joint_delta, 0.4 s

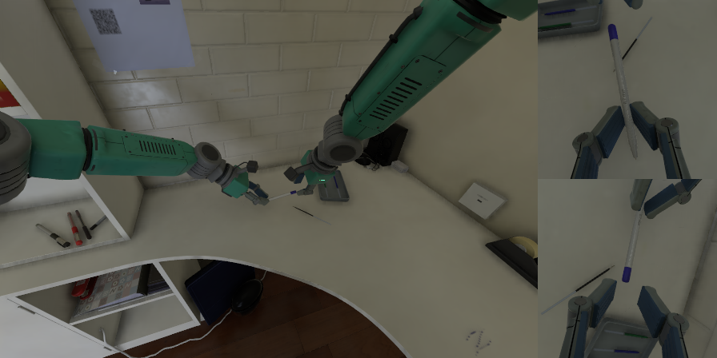R joints 141 2 11 115 -68 -2 158, 541 -194 118, 42 17 -89, 90 5 43, 26. L joints 100 4 51 69 -9 -35 98, 564 -92 63, -8 -72 -69, -99 11 0, 9. Torso joints 204. Base. Camera 129 -18 499, 76 -15 -63, -20 -98 0

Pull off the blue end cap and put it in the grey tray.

R484476486490510529505500 L500500500500500500500491 B500500500
